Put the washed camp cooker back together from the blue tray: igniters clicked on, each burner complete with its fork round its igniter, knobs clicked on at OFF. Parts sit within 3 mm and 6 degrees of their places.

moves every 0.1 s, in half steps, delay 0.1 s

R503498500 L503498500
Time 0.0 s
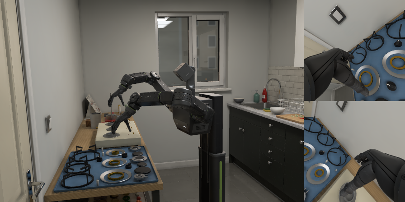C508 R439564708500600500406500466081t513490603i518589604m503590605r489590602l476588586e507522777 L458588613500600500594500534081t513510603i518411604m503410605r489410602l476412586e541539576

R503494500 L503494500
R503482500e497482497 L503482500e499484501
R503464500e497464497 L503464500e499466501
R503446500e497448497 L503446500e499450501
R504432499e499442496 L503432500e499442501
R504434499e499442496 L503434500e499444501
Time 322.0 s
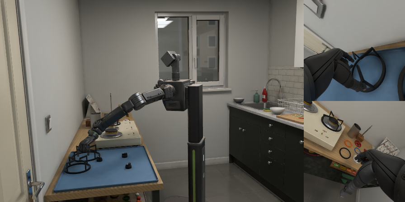C508 R502584901501600500401501511081t513489603i518589604m503590605r490591602l477586587e599546896 L394630635487597482556522580045t513500605i512421605m505463562r491466556l482467550e479554670

hold
hold
Lt500498500i500503500
Lt500495500i500505500
Li500505500
Lt500495500i500505500
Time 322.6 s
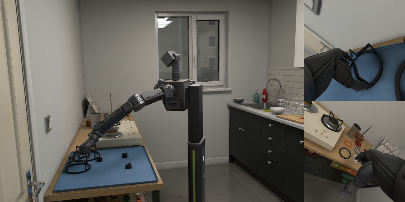C508 R502584901501600500401501511081t513489603i518589604m503590605r490591602l477586587e599546895 L395633635487597482556522580041t513498605i512424605m505463562r491466556l482467550e477556671

Lt500496500i501500500
Lt500496500i500499500
Lt500496500i500507500
Lt501485499i501520499m500500498r500500498l500500498
Lt502475497i503530496m500500497l501500498
Lt502472496i503530495r500500497
Lt502470495i503530494m500500497l501500498
Lm500500497r500500498
Lr500500498l500500498
Lm500500497r500500498l500500498
hold
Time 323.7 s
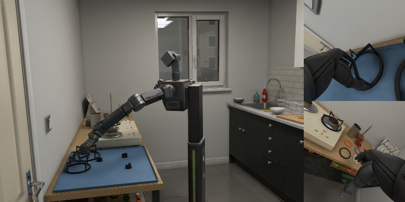C508 R502584901501600500401501511081t513489603i518589604m503590605r490591602l477586587e599546896 L395633635487598482556522580035t512494605i513428605m505463556r492466551l482467546e477556671

Lm500500498r500500498l500500498
hold
L503492500t503470494m500499498r500499498l500499498
L503478500
L501456501
L504430504499506501500
L507408519500512500500r500499499l500499499
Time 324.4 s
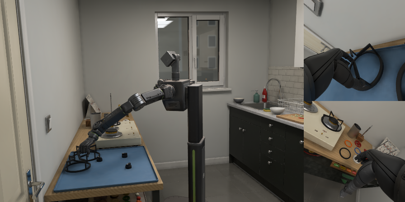C508 R501584901501600500401501511081t513489603i518589604m503590605r490591602l477586587e599546896 L394630635487598482556522580036t513494605i513429605m505462553r492466548l482466543e479554670

L512388538500520497500
L516384563500526497500
L518390588500530497500
L523406608501534499500r500499499
L524424624503536497500
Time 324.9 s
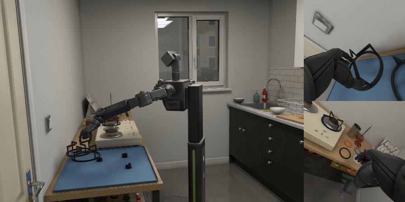C508 R502584901501600500401501511081t513489603i518589604m503590605r490591602l477586587e599546895 L397609645487598485568520570036t513494605i513429605m505462553r492465547l482465542e490549661

L527440632502538496500
L528454636502540496500
L530464641503542497500
L531474642503544497500
L530482643503544497500
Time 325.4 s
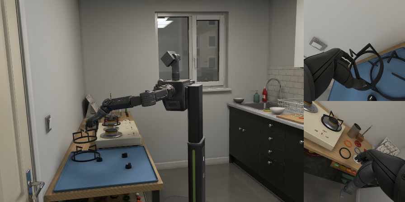C508 R502584901501600500401501511081t513489603i518589604m503590605r490591602l477586587e599546896 L402599672486598490585518550036t513494605i513429605m505462553r492464547l482465542e497548657

L530488643501546499500
L530492646503546500500
L530494646503548500500
L530496646503548500500
L531498645503548500500
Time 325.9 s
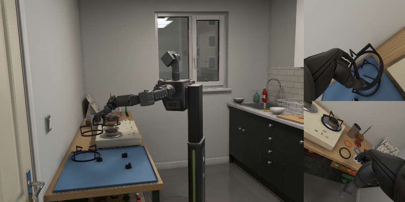C508 R502584901501600500401501511081t513489603i518589604m503590605r490591602l477586587e599546896 L407597701484599495596516521036t513494605i513429605m505462553r492464547l482465542e495548658

Re499502501 L531500645503546500500e454492527
L531500645504546502500e447492531
Re499504501 L531500645503546503500e443488538
L531500645503544503500e443488544
Re500500503 L530498643503544503500e438488551
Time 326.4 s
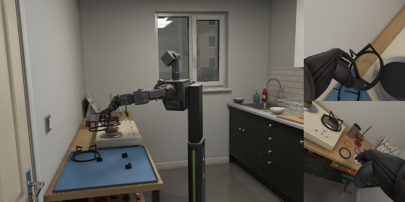C508 R502584901501600500401501511081t513489603i518589604m503590605r490591602l477586587e599547896 L412597731483599502598517489036t513494605i513429605m505462553r492464547l482465542e485546664

L531498642503542503500e434490558
L531498642501540504500e432490565
L531498642501538504500e432492571
L530498641501536504500e432494582
Re499494501 L528498636503534506500e437496585
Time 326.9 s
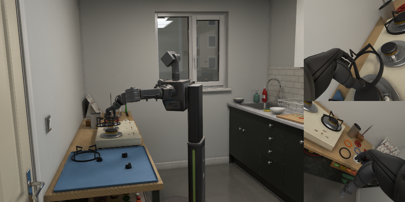C508 R502584901501600500401501511081t513489603i518589604m503590605r490591602l477586587e599547896 L418597761483598507591518462036t513494605i513429605m505462553r492464547l482465542e472544676

L527506626503530506500e443502585
L525518612504526504500e452508580
R503498497 L521532585503518503500
L513546554503514503500
L508550526
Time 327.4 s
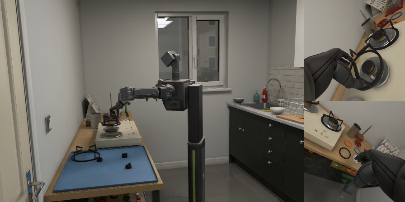C508 R502584901501600500401501511081t513489603i518589604m503590605r490591602l477586587e599546895 L422601785483598511581521446036t513494605i513429605m505462553r492464547l482465542e460544692

L504544507
L503530497
hold
hold
hold
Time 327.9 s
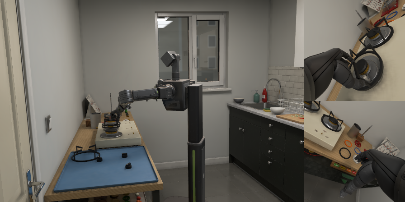C508 R502584901501600500401501511081t513489603i518589604m503590605r490591602l477586587e599546895 L423609787482598512580521444036t513494605i513429605m505462553r492464547l482465542e459549696

hold
hold
hold
L502496496
hold
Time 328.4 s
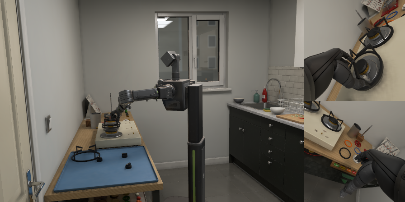C508 R502584901501600500401501511081t513489603i518589604m503590605r490591602l477586587e599546895 L423609787482598512580521444036t513494605i513429605m505462553r492464547l482465542e459549696

L502496496
hold
hold
L502500496
L502502496501502501500
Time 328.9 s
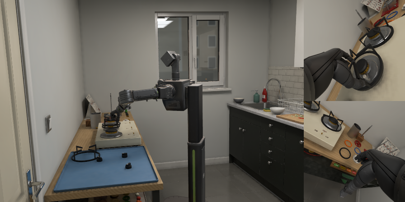C508 R502584901501600500401501511081t513489603i518589604m503590605r490591602l477586587e599546895 L422609786482598512580521444036t513494605i513429605m505462553r492464547l482465542e459549695

L502506496
L502508496
L503510497
L503512497t503470495i502529494
L503510497
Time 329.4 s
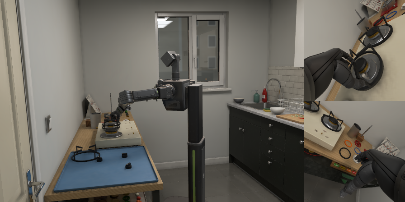C508 R502584901501600500401501511081t513489603i518589604m503590605r490591602l477586587e599546895 L422611786482598512579522443036t513494605i513429605m505462553r492464547l482465542e459550695

L501510499
L501510499
L501512499
L503510497
L503510497
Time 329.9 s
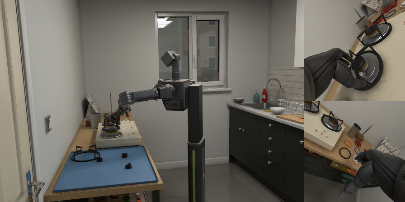C508 R502584901501600500401501511081t513489603i518589604m503590605r490591602l477586587e599546895 L422614786482598512579522443036t515494605i512429605m505462553r492464547l482465542e459552696

L503508497
Lt500469494
hold
hold
L500496497501502501500
L500494497501504501500
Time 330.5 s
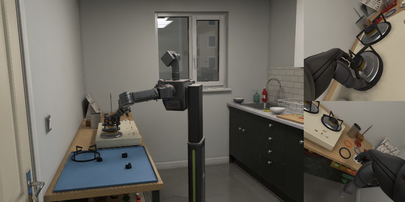C508 R502584901501600500401501511081t513489603i518589604m503590605r490591602l477586587e599546895 L423615786482598512579522443036t514494605i512429605m505462553r492464547l482465542e459553696

L500494497501508501500
L500494497501508501500
L500498497501508501500e498492504
L501500499501504501500e499494501
hold
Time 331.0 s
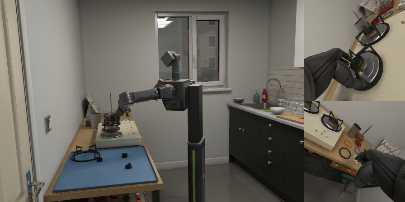C508 R502584901501600500401501511081t513489603i518589604m503590605r490591602l477586587e599546895 L422615786483598513577522440036t514494605i512429605m505462553r492464547l482465542e459552695

L501500499
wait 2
L503502497500500500500t500484499i502515499
Lt500501500i500501500
Li500499500
Lt500502500i500499500
Lt500502500i500499500
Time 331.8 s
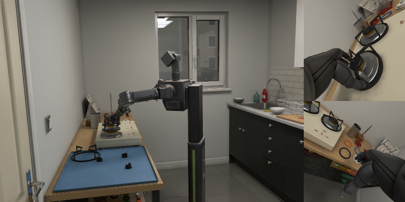C508 R502584901501600500401501511081t513489603i518589604m503590605r490591602l477586587e599547895 L422615786483598513576522439039t513496605i512426605m505462553r492464547l482465542e459552695

L500498497t500502500i500498500
Lt500506500i500493500m500501503r500501503l500501503
Lt499504500i500495500m500501506
Li500498500m500502506r500502506l501502505
Lt500499500m500500505l500501502
Lt500499500m500500504r500500503
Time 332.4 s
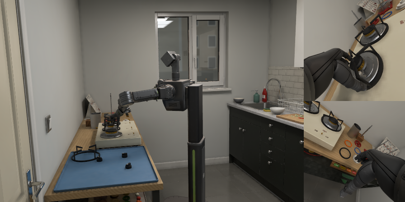C508 R502584901501600500401501511081t513489603i518589604m503590605r490591602l477586587e599547895 L422615786483598513576522439047t513501604i512421605m505464558r492465550l482466545e459552695

Lr500500502l500500501
hold
Lr500500502
L503494497l500500501
L503488497l500500501
L501472499l500500502
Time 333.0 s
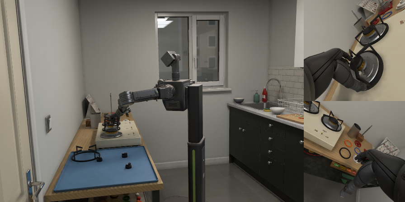C508 R502584901501600500401501511081t513489603i518589604m503590605r490591602l477586587e599547895 L422615786483598513576522439045t513501604i512421605m505464562r492466555l482467548e459552695

L501452499
L486436486500502500500t500503500i501497500
L460432461500506500500
L429442438501510501500i500497500
L408464419501514501500e523460461
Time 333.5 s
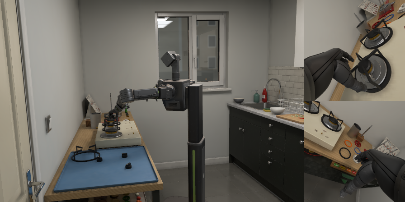C508 R502584901501600500401501511081t513489603i518589604m503590605r490591602l477586587e599547895 L419605783483598513575522438049t513503604i513419605m505464562r492466555l482467550e460547692

L397486410501516501500
L394502407501518501500
L396516409501518501500t500498500i500502500e503486497
L396530412503516503500t500491501i500509501r500500499e497518503
L408544422503514503500t500498500i500502500r500501500e493550507
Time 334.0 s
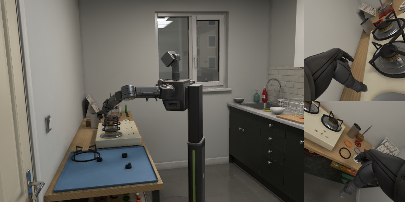C508 R502584901501600500401501511081t513489603i518589604m503590605r490591602l477586587e599547895 L398604766485598516567522429048t513502605i512419605m505464562r492466555l482467550e464541687

L429560438503512503500t500493501i500507501
L456564457t500497500i500503500
L478556477501506501500t500499500i501500500
L492540489500504503500t500506499i500494499
Lt500508499i500492499
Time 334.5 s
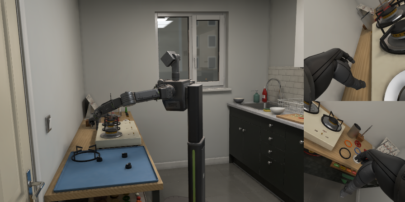C508 R502584901501600500401501511081t513489603i518589604m503590605r490591602l477586587e599547895 L386615755486597518562523425039t513496605i513425606m505464562r492467555l482467550e463552688

hold
Lt500503500
L503500500
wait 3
L503498500
L504498502
hold
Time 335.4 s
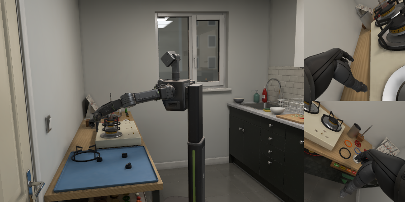C508 R502584901501600500401501511081t513489603i518589604m503590605r490591602l477586587e599547895 L386617755485597518561524424050t513504605i513418605m505464562r492467555l482467550e463554689

hold
hold
L501498499 B500501501
B497508507
B493521519
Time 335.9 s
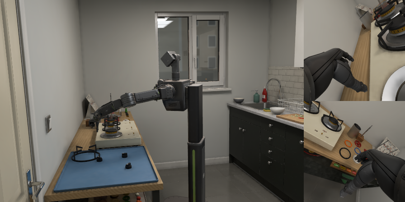C508 R501584901501600500401501511081t513489603i518589604m503590605r490591602l477586587e599547895 L386617755485597518561524425050t513504605i513418605m505464562r492467555l482467550e463554689

B487535533
B483546543
B480553550
B479556552
B480553551
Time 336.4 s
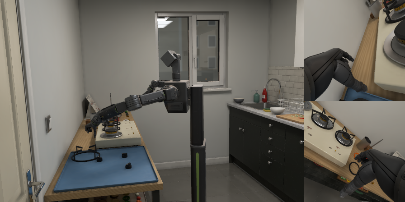C508 R484584867501600500400501497081t513489603i518589604m503590605r490591602l477586587e584547879 L390618706482597516571524434050t513504605i513418605m505464562r492467555l482467550e474554657

B483546544
B487536534
B492522521
B497508509
hold
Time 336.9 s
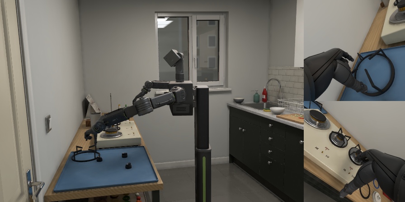C508 R473583835501600501401501485081t513489603i518589604m503590605r490591602l477586587e568547857 L400618664480597514579524444050t513504605i513418605m505464562r492467555l482467550e491554622

hold
hold
hold
hold
hold
